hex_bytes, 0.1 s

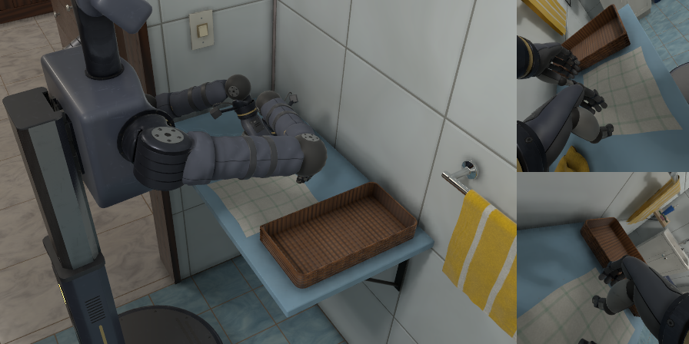R 114 1059 1248, -6 100 2, 82 6 -57, 34, tips 15 23 124, 21 71 125, 4 71 125, -12 71 121, -27 74 109. L -15 1067 1315, -12 98 13, -71 -17 68, 34, tips 15 -22 124, 21 -71 125, 4 -72 125, -12 -72 121, -28 -74 109. Base. Camera 1152, 0 65 76, 100 0 0

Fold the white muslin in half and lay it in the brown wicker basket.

86B7BB85D7E78188C3A5880080080080080080080080080080080080080080080092078883086C7F486AA36800800800800800800800800800800800800800800800800800800
